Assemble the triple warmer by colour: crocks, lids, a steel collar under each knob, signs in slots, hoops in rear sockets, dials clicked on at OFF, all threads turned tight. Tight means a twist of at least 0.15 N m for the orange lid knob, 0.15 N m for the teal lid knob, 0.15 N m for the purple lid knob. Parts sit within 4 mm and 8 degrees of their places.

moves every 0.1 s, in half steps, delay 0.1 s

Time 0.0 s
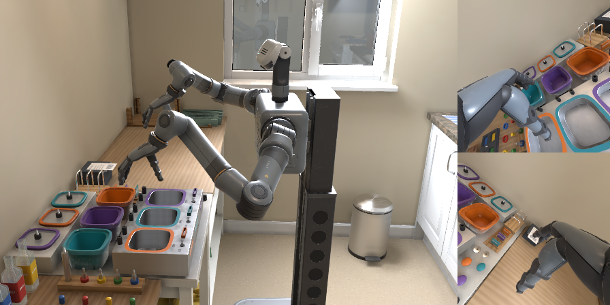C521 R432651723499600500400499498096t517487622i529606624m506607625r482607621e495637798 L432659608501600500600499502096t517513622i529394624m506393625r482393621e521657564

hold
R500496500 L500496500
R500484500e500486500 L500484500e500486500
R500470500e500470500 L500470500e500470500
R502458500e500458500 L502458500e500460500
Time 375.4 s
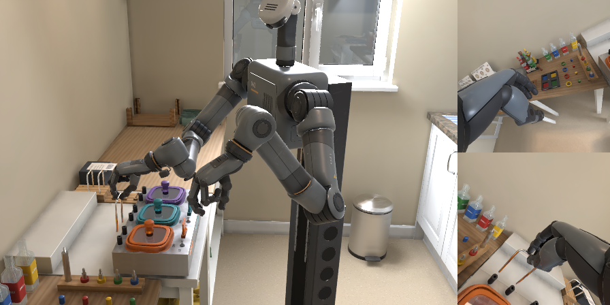C521 R418662584461592498408461499002t516537623i524556624m506555625r486543556e473644674 L492629502501600501593499536036t517480624i526427624m506427624r487460567e566647538

hold
hold
hold
hold
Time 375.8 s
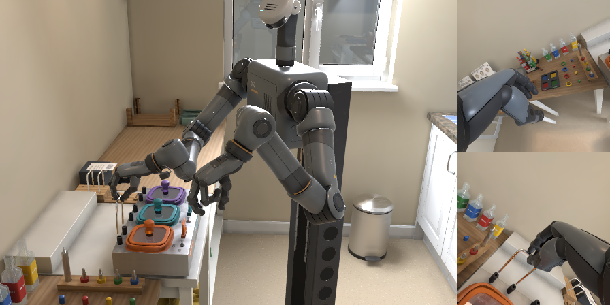C521 R418663584461592498408461499002t516537623i524556624m506555625r486543556e473645674 L492629502501600501593499536036t517480624i526427624m506427624r487460567e566647538

hold
hold
hold
hold
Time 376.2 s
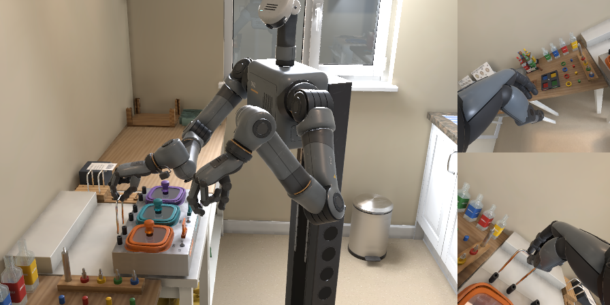C521 R418663584461592498408461499002t516537623i524556624m506555625r486543556e473645674 L492629502501600501593499536036t517480624i526427624m506427624r487460567e566647538

hold
R502500500
R502502500500498500500
R504502501
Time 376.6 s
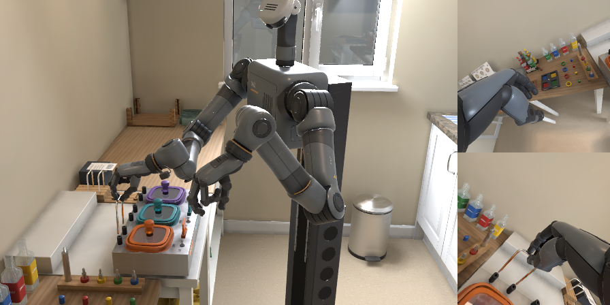C521 R419663584461592498408461498002t516537623i524556624m506555625r486543556e473645675 L492629502501600501593499536036t517480624i526427624m506427624r487460567e566647538

R504500501498498500500
R504500501
R502502500500498500500
Rt502507498m500496498
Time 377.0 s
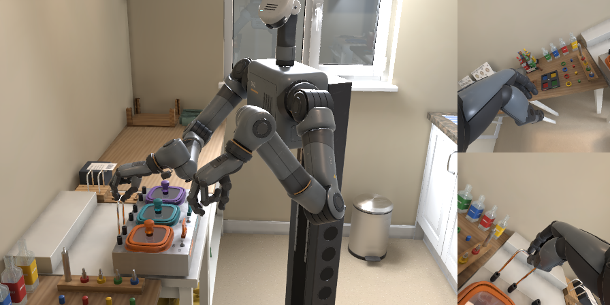C521 R419663584461592496408461497002t516537623i524556624m506555625r486543556e473645675 L492629502501600501593499536036t517480624i526427624m506427624r487460567e566647538

hold
hold
hold
R502498502
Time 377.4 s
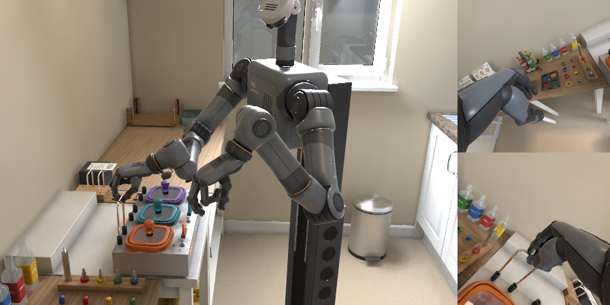C521 R419663584461592496408461497002t517537623i524557624m506555624r486543556e473645675 L492629502501600501593499536036t517480624i526427624m506427624r487460567e566647538

hold
hold
R500500500
hold
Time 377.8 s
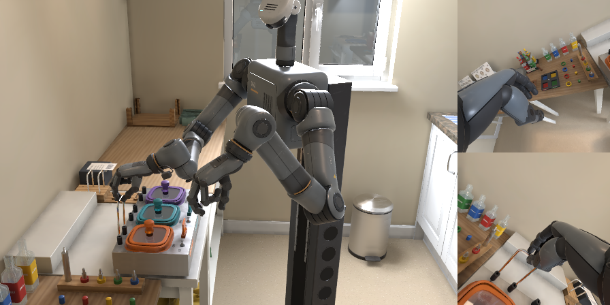C521 R419663584461592497408461497002t517537623i524557624m506555624r486543556e473645676 L492629502501600501593499536036t517480624i526427624m506427624r487460567e566647538

hold
R500502500498496500500
R500504500498494500500
R500506502
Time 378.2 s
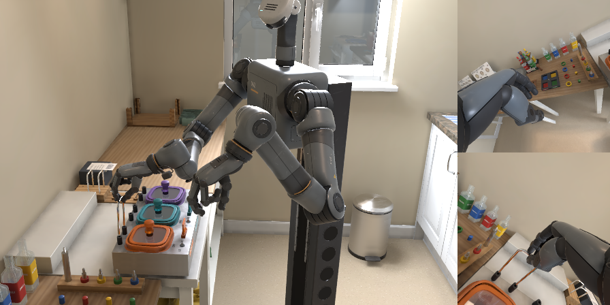C521 R419664584461592495408461495002t517537623i524557624m506555624r486543556e473645677 L492629502501600501593499536036t517480624i526427624m506427624r487460567e566647538

R500504502
R500506500t500507498
R500506500
R502508500
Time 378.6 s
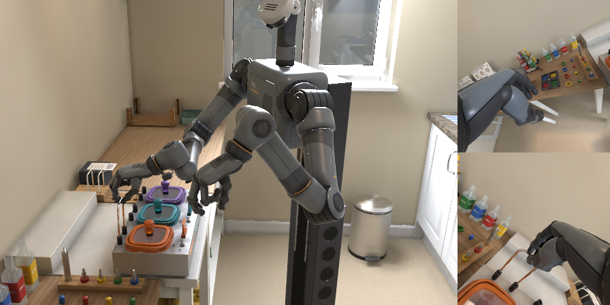C521 R419665584461592495408461495002t517537623i524557624m506555624r486543556e473646677 L492629502501600501593499536036t517480624i526427624m506427624r487460567e566647538

R500508500
R500506500
hold
hold
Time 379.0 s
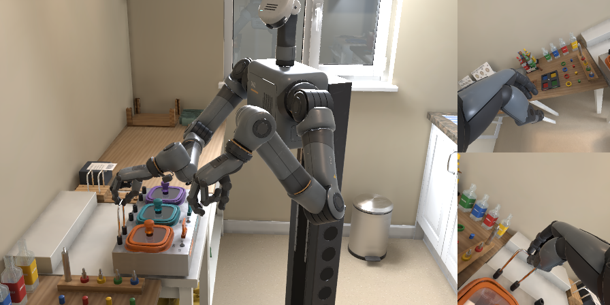C521 R419667584461592495408461495002t516537623i524557624m506555624r486543556e474646677 L492629502501600501593499536036t517480624i526427624m506427624r487460567e566647538

hold
R498512502
R496524501e497498506
R496524501
R496518499t500505498i500497499
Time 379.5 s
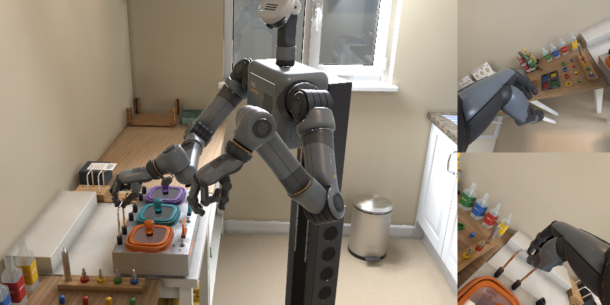C521 R419670584461592495408461495002t516537623i524557624m506555624r486543556e473646678 L492629502501600501593499536036t517480624i526427624m506427624r487460567e566647538

Rt500502500i500499500m500499500
Rt500499500i500501500m500501500
Rt500499500i500501500m500502500
Rt500498500i500502500m500502500
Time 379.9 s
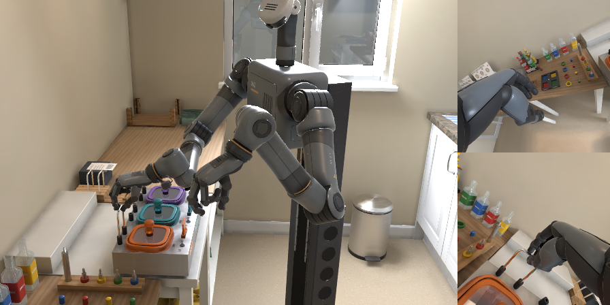C521 R419671584461592495408461495004t516536624i524557625m506556625r486543556e474646678 L492629502501600501593499536036t517480624i526427624m506427624r487460567e566647538

Rt500497500i500503500m500503500
Rt500494500i501506500m500507500r500499502
Rt500493500i501507500m500508500r500498505
Rr500497506
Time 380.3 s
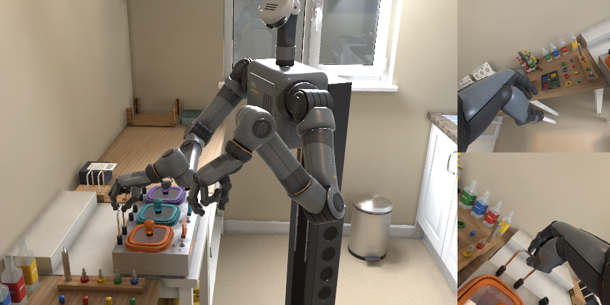C521 R418672584461592495408461495013t516532624i525562624m506561624r486543557e474646678 L492629502501600501593499536036t517480624i526427624m506427624r487460567e566647538

Rr500498507
Rr500499505
Rt501499500m500501500r500500504
hold
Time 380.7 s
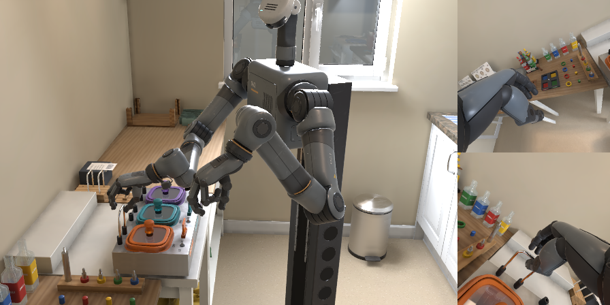C521 R418672584461592495408461495021t516528624i525566625m506566625r487540565e474646678 L492629502501600501593499536036t517480624i526427624m506427624r487460567e566647538

hold
Rr500500501
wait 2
R497478510t500502500m500499500
R489456523500500498500t500506499i500498500m500497499r500500498
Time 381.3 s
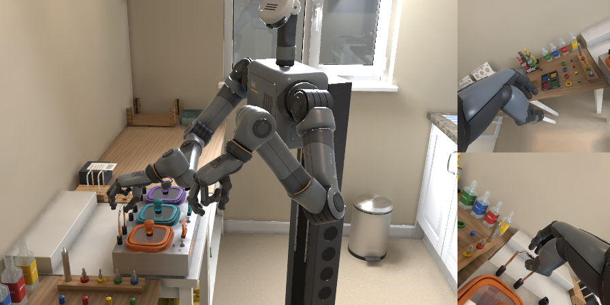C521 R418670585461592495408461495022t517528624i525566625m506566625r487540567e473646678 L492629502501600501593499536036t517480624i526427624m506427624r487460567e566647538

R477446547501500496500t500501500i500499500m500499500r500500499
R463448573501500492500t500504499i500497499m500498499r500500499
R454458590499500492500t500498500i500499500m500500501r500500501e485490571
R451472596499502492500e489488575
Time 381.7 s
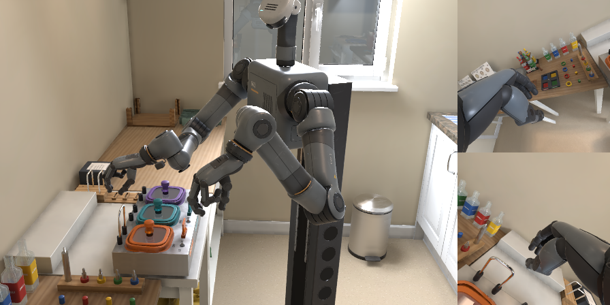C521 R410658601466594495406466495016t517531623i525564624m506564624r487540566e470644689 L492629502500600501593499536036t517480624i526427624m506427624r487460567e566647538

R449482599501502490500t500498501e495488574
R449488599501502490500e501488573
R449496599501502490500e505488572
R449500599501500490500e506486568
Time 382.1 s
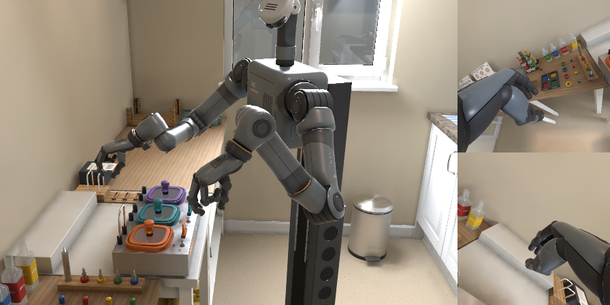C521 R399657623473596496404473495018t517529624i525564625m506564625r487540566e470642705 L492629502501600501593499536036t517480624i526427624m506427624r487460567e566647538

R449502599501500490500e509482564
R451506600501502490500e511480560
R451510600501502490500e512480556
R449512599501502490500e510480552
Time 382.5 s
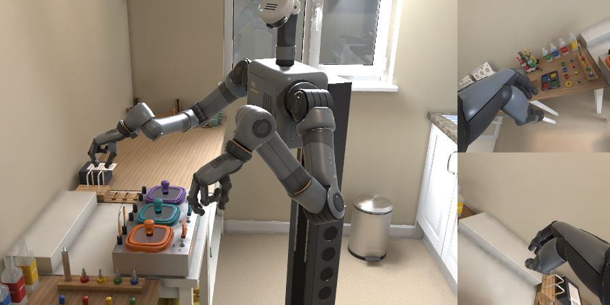C521 R389658642480598497402480495018t517529624i525564625m506564625r487540566e473638719 L492629502501600501593499536036t517480624i526427624m506427624r487460567e566647538

R449512597501502492500e509478546
R449516597501502492500e510478540
R449520597500502490500e507476535
R451524598500500490500
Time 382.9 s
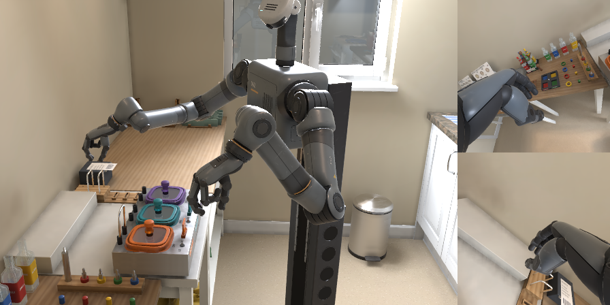C521 R378662663487599497401487497018t517529624i525564625m506564625r487540566e474633728 L492629502500600501593499536036t517480624i526427624m506427624r487460567e566647538

R451528598501500492500
R451530596501502492500
R451536594501502490500
R454542588501502492500
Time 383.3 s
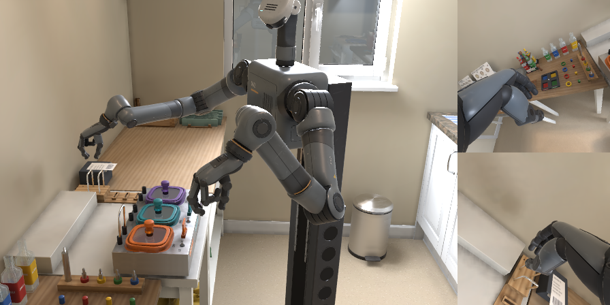C521 R366670687495600498400495497018t517529624i525564625m506564625r487540566e474629731 L492629502500600501593499536036t517480624i526427624m506427624r487460567e566647538

R460552575501502494500
R470556562501500494500
R482544538
R492528515
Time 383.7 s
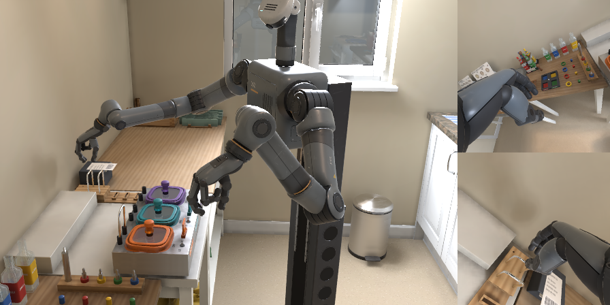C521 R360680698499600498400499497018t517529624i525564625m506564625r487540566e472628729 L492629502501600501593499536036t517480624i526427624m506427624r487460567e566647538

R497514504
hold
hold
hold
hold
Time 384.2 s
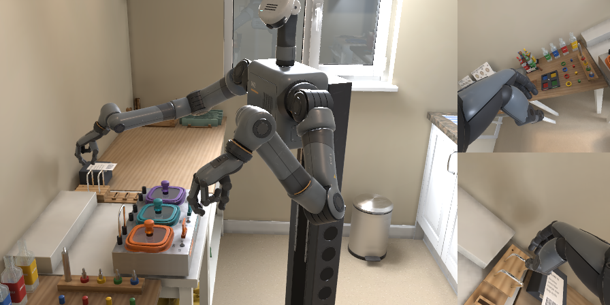C521 R360681698498600499400498497018t517529624i525564625m506564625r487540566e472629728 L492629502501600501593499536036t517480624i526427624m506427624r487460567e566647538

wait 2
R500514500
R500530500
R500540500
R500538500
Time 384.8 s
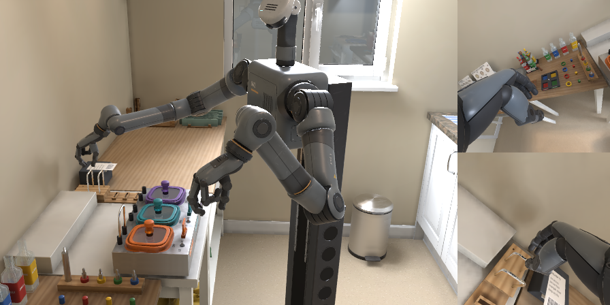C521 R360686698498600499400498497018t517529624i525564625m506564625r487540566e472631726 L492629502501600501593499536036t517480624i526427624m506427624r487460567e566647538

R500530500
R500518500
hold
hold
